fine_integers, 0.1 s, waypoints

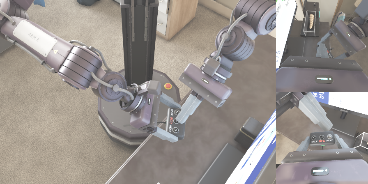R 557 43 1035, 17 76 -63, 97 -22 0, 84. L 574 55 1088, 49 -55 -68, -75 -67 0, 0. Camera 874 -75 1672, -55 4 -84, 7 100 0
55712,4293,103460,-19020,-15137,-9100,8448,57382,5500,108836,23847,-10670,10425,0

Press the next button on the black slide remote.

55551,4576,103918,-18872,-15250,-9036,7458,57418,5438,108687,23796,-10594,10489,37
